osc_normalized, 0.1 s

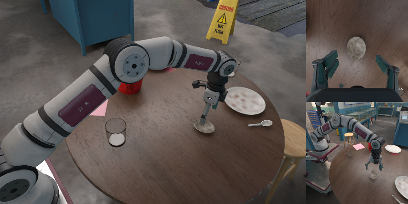R 1008 -80 92, 1 0 -100, -93 -37 -1, 100. Camera 410 -423 758, 48 54 -69, 78 -62 5

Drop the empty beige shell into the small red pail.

[0.006, 0.000, -0.068, 0.000, 0.004, 0.005, -0.67]
